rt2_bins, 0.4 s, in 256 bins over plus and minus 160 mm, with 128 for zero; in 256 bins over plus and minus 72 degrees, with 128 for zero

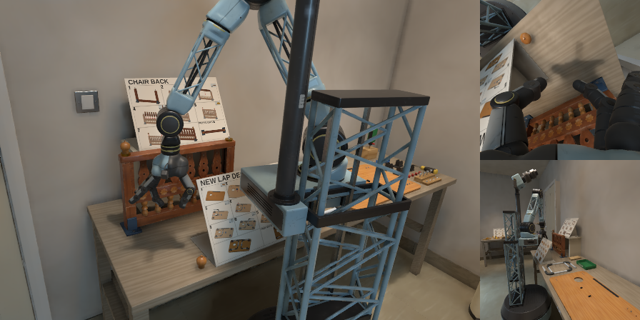R 240 450 940, -1 0 -100, 43 90 0, 49, tips 0 -38 176, 30 122 160, 0 35 178, -30 124 157. Base. Camera -726 640 1469, 85 -38 -35, -39 -92 6

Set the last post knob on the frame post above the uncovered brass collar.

0 82 97 79 128 128 105 172 128 128 128 128 128 128 128 128 128 128 128 128 128 128 128
